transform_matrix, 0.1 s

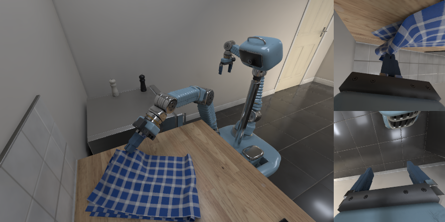R 424 -202 931, 0 0 -100, 0 100 0, 94. L -157 784 986, -30 81 -50, -95 -31 8, 2. Camera -575 806 1405, 77 -33 -55, -41 -91 -4
right matrix: -1.000 0.002 -0.002 0.424 0.002 1.000 -0.001 -0.202 0.002 -0.001 -1.000 0.931; gripper: 0.094
left matrix: 0.090 -0.948 -0.305 -0.157 -0.494 -0.308 0.813 0.784 -0.865 0.077 -0.496 0.986; gripper: 0.002

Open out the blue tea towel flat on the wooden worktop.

right matrix: -1.000 0.001 -0.001 0.424 0.001 1.000 0.001 -0.202 0.001 0.001 -1.000 0.931
left matrix: 0.115 -0.931 -0.347 -0.170 -0.451 -0.361 0.817 0.748 -0.885 0.063 -0.461 1.024; gripper: 0.000
